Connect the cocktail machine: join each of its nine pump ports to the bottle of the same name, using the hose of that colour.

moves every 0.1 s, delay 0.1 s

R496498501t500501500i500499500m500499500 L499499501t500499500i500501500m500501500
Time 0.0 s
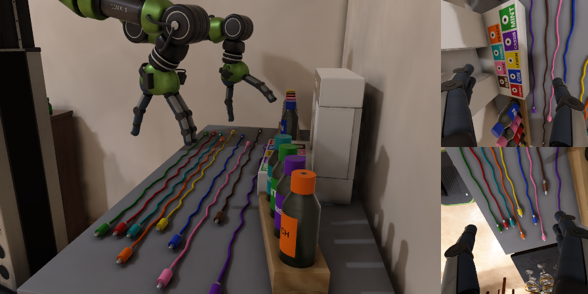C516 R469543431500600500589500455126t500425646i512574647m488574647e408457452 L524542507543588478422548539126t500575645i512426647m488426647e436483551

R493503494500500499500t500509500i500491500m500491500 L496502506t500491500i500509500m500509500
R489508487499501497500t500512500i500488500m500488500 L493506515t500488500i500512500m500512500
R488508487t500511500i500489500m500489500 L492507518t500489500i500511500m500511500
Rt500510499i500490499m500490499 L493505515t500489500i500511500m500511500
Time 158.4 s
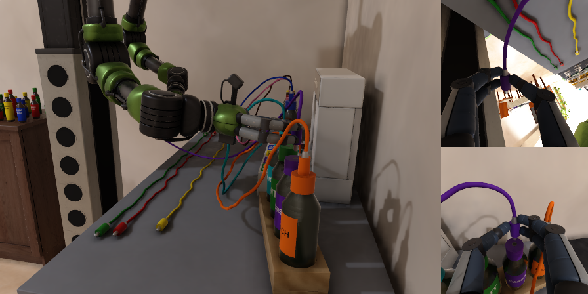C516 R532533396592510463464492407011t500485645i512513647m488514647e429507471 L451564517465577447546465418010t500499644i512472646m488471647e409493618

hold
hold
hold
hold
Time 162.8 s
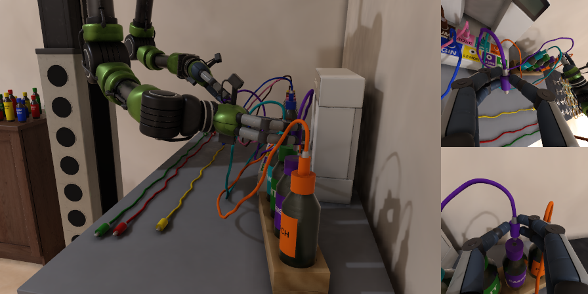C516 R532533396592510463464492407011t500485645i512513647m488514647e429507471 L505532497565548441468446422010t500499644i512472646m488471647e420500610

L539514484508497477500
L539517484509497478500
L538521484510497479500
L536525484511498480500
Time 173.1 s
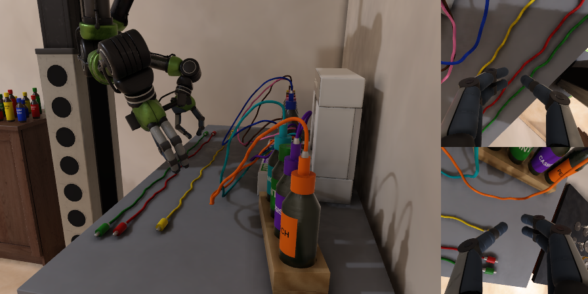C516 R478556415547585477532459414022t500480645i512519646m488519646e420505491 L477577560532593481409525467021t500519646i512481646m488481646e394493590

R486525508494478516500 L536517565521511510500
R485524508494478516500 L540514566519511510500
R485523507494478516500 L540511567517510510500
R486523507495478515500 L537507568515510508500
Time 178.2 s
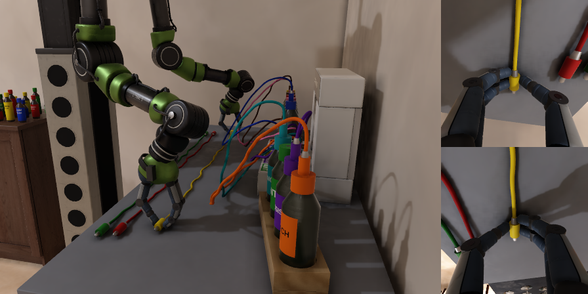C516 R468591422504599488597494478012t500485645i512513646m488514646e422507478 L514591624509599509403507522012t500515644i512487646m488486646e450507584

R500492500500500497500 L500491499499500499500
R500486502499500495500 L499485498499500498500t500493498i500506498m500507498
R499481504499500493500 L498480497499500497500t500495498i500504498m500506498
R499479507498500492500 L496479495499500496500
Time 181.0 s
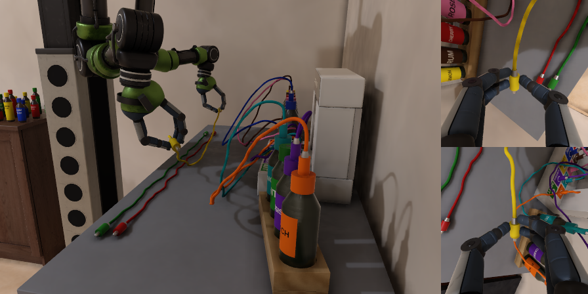C516 R476544431547582532576443533011t500485644i512512646m488514646e417505490 L500561615551583476414551495012t500515644i512487646m488486646e429505566

R546453541507484476500 L524465507489490482500
R546458549510485478500 L527466508488489482500
R545465558514486482500 L529467509488489483500
R542472565517487486500 L531468510487488484500
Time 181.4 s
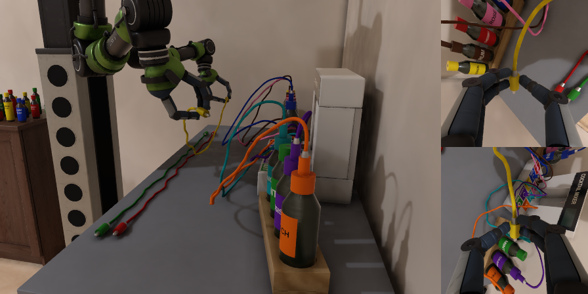C516 R490530443559566546553425539011t500485644i512512646m488514646e416505489 L508550617568568473426565479012t500515644i512487646m488486646e432506566

R538481572521489491500 L532469511487488485500i500503499
R534490576523492496500 L533471512486488486500
R529498578526495501500 L534472512486488487500
R524504578527498505500 L535474513486488489500
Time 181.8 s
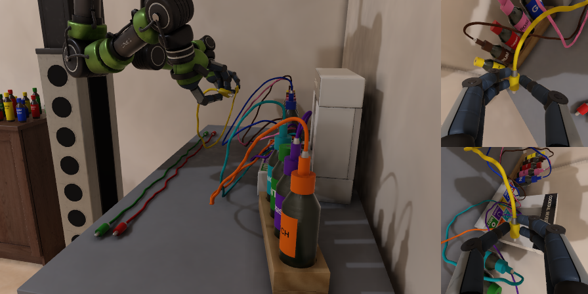C516 R502524465558549565542414528011t500485644i512512646m488514646e412505485 L519541620581553474441571462012t500515644i512487646m488486646e436506569

R521508574528502508500 L535476514486488490500
R518511569528505509500 L534478514486488491500
R517514560528509508500 L534480514486489492500
R517515552527513507500 L532482512486489493500
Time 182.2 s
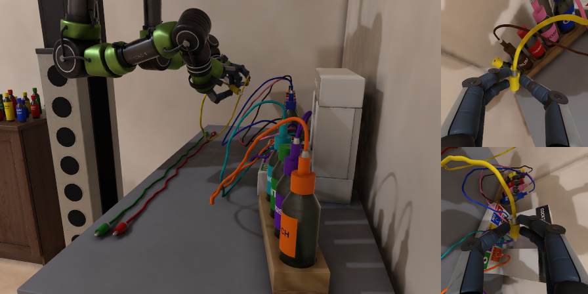C516 R509525488556533576548412503011t500485644i512512646m488514646e409505481 L530533624589541478454569445012t500515644i512487646m488486646e439507575

R518515542526517506500 L531485512486491494500
R519515534525519505500 L530487510486491495500
R520515526525520505500 L529489510487492495500
R521515521524521504500 L528491508488493496500
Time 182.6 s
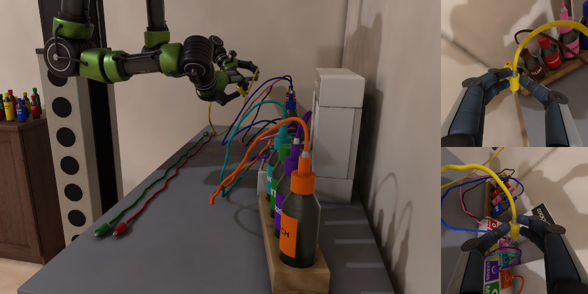C516 R516529501567516573550418472011t500485644i512512646m488514646e404504479 L540529628593532482465563431012t500515644i512487646m488486646e443507581

R522515516524522504500 L528493507488494496500
R522515512523523504500 L528494506488494496500
R523516508523523505500 L528495506487494496500
R523518505522523505500 L528496505487494496500
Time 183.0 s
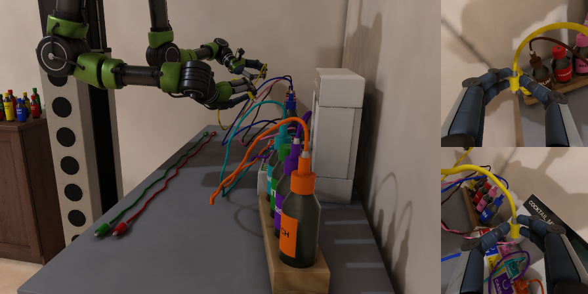C516 R523532507581502558543431442011t500485644i512512646m488514646e401503476 L549527631595526485472555421012t500515644i512487646m488486646e447507585

R524520502522522506500 L528498504486495497500
R524522501522522506500 L529500503486495497500
R524525499522521507500 L529502502485495497500
R524530498522521508500 L530504501485494497500
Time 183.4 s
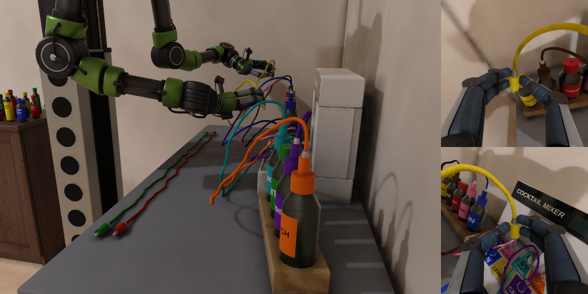C516 R531537507592495538530449420011t500485644i512512646m488514646e402504472 L558526632597521486478543412012t500515644i512487646m488486646e451507589

R524535497521520510500 L529505499484494497500i500503500m500507497
R523538497520518511500 L529507498484494498500
R522542496519516511500 L527508497484495498500
R520542496517514511500 L525509496485495498500
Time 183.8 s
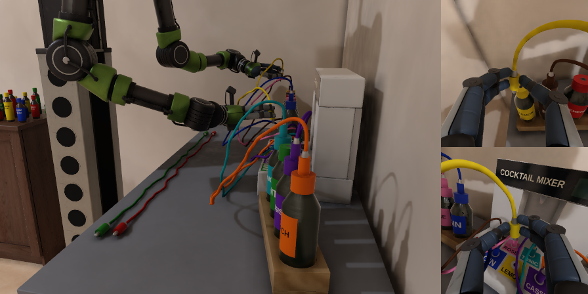C516 R538546506598498519518468407011t500485644i512512646m488514646e409505469 L566528632598517489484530406012t500515644i512487646m488486646e455506593

R518540496515512510500 L521509495486496499500
R515536497512510509500 L517509495488496499500
R512529497510507507500 L513507496490497499500
R509522498507505506500 L510505497493497499500
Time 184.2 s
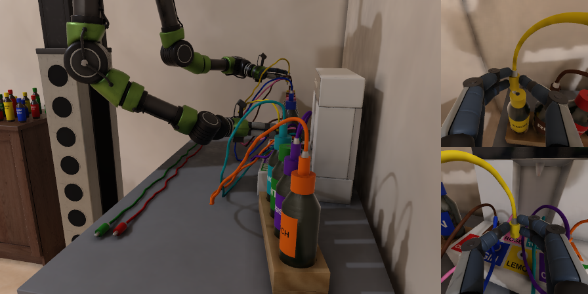C516 R545560505600507505506487401011t500485644i512512646m488514646e418507469 L574531631599513492490514402012t500515644i512487646m488486646e459505595

R506513498 L506503497
R502507499502502502500 L502501498498499500500
hold
L499499499
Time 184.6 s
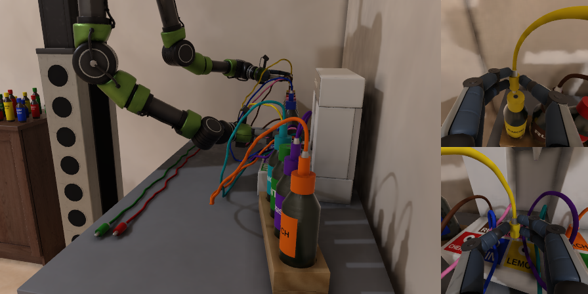C516 R547565504599511502503493400010t500486644i512512646m488514646e423507470 L576532631599513493492510401012t500515644i512487646m488486646e460505596

hold
hold
hold
hold
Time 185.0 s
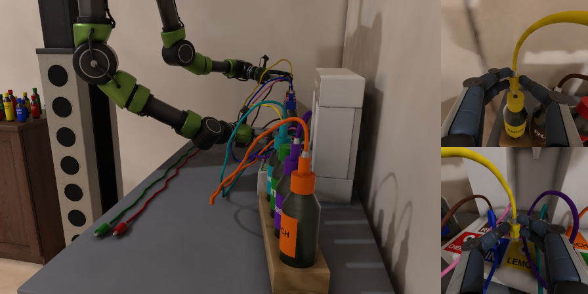C516 R547565505599511502503493400010t500485644i512512646m488514646e423507470 L576532631599513493492509401012t500515644i512487646m488486646e460505596

L499498499
hold
R499500499 L499498498
hold
hold
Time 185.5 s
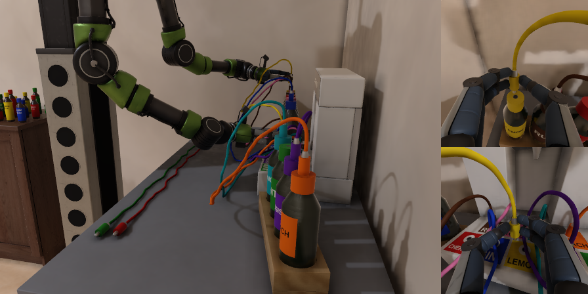C516 R547565505599511502503493400010t500485644i512512646m488514646e423507470 L576532631599513493492509401012t500515644i512487646m488486646e460505596

hold
R498503498500500499500
R497506495500500498500
R495506491
R494504488
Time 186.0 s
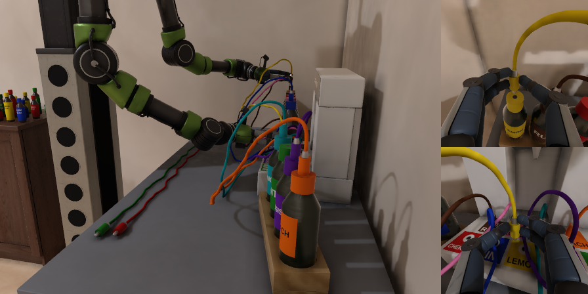C516 R546565504599510502503493400010t500485644i512512646m488514646e423507470 L577532630599513493492509401012t500515644i512487646m488486646e460505596

R492501486
R491499487
R493498490
R496497494
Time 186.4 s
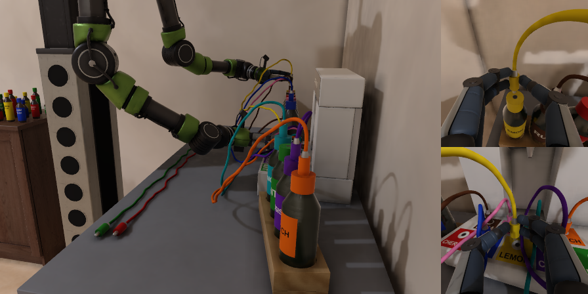C516 R545567501600509502503493400011t500485644i512512646m488514646e422507470 L577532630599513493491509401012t500515644i512487646m488486646e460505596

hold
hold
hold
hold
hold
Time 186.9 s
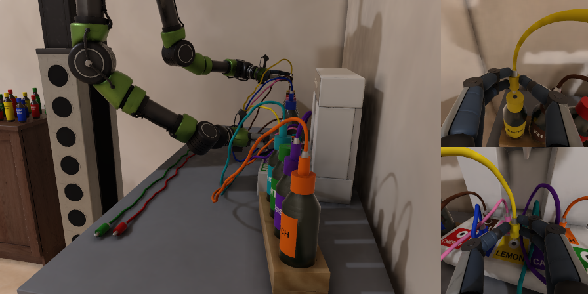C516 R544566499600509502503493400010t500485644i512512646m488514646e421507470 L577532630599513493491509401012t500515644i512487646m488486646e460505596

hold
hold
hold
hold
R499499498
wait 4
R500500500501500501500t500515493i500489495m500488495 L500504499500500498500t500490496i500507497m500510496
R499502501501500502500t500518492i500487494m500486494 L501508498500500497500t500489496i500508497m500511496
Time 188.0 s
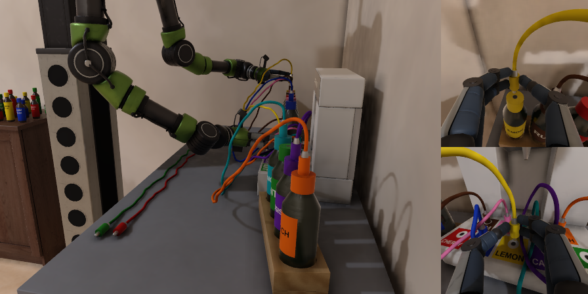C516 R544566499600509502503493400010t500485644i512512646m488514646e421507470 L577532630599513493491509401012t500515644i512487646m488486646e460505596

R499505501 L501511498t500488496i500509497
R499508501 L501512498i500508497m500512495
R499511500500500501500 L500512499
R499512500 L499512499t500489495
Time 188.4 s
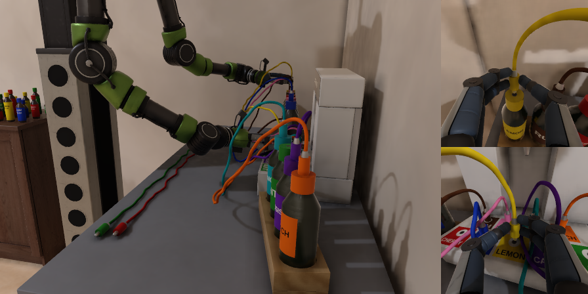C516 R544567500599511502503493400010t500486644i512512646m488514646e421507470 L577536630599510493492510401011t500514645i512487646m488486646e461505596

R499513500 L499512499
R499512499 L499511499
R498509498 L499508499500500500500t500488495i500509497
R499505498 L499505499t500486494i500511496m500514494
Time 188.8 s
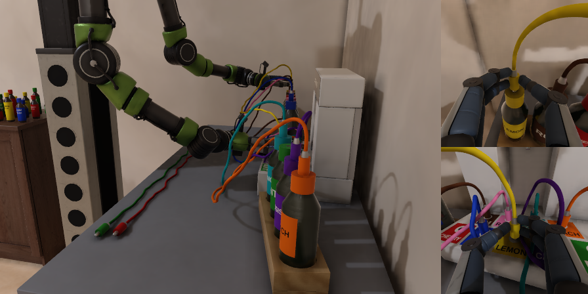C516 R544570500599511502503493400010t500486644i512512646m488514646e424507471 L577538630599509493492510401011t500514644i512487646m488486646e462504597

L500502499t500484493i500513495m500516493
hold
hold
hold
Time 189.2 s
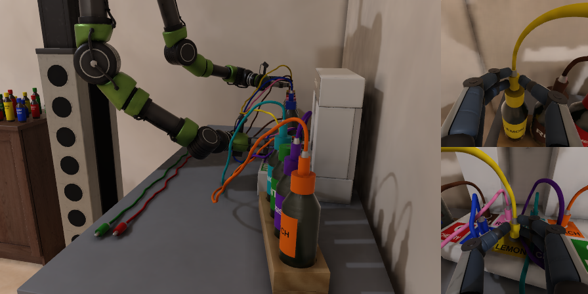C516 R544570500599511502503493400010t500486644i512512646m488514646e424507471 L577539630599509493492510401010t500514644i512487646m488487646e462504597

R499513499t500521490i500483493m500483493 L499512499t500480490i500516493m500519491
R499522499t500529482i500476488m500476488 L499521499t500471483i500524488m500526486
R499524499t500531481i500475487m500474487 L499523499t500470482i500525488m500527486
R499522498 L500521499t500470482i500526487m500526487
hold
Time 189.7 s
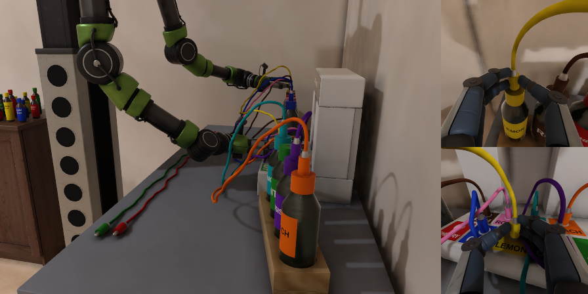C516 R544572500600509503503493400008t500487643i512512646m488514646e427507471 L577539630599507493492511401009t500513643i512487646m488487646e463503599

R499517498 L501519499
R499511498 L500512498
R499504498 L500505498
R499499498 L500501498
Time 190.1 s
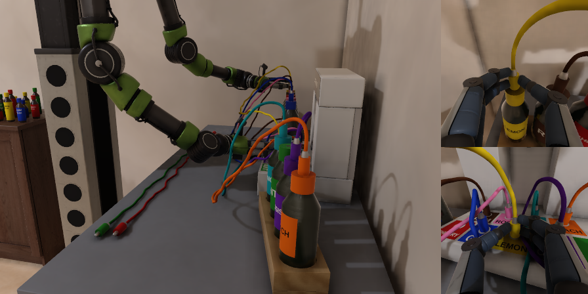C516 R544572500600508503503492400008t500487643i512512646m488514646e428507472 L577540630600506493492511401009t500513643i512487646m488487646e464503599

R499497498 L500499499
R498496498 L499498499
hold
hold
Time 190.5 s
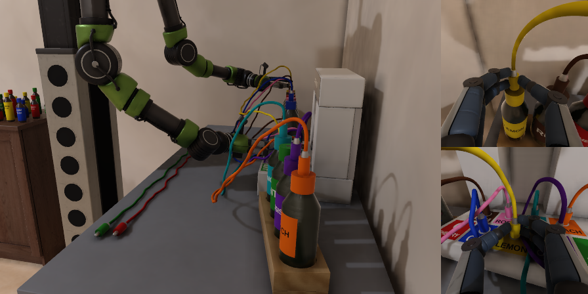C516 R544572500599511502503492400008t500487643i512512646m488514646e424508471 L577539630599509493492510401009t500513643i512487646m488487646e462504597

hold
hold
L499511499
L500520499
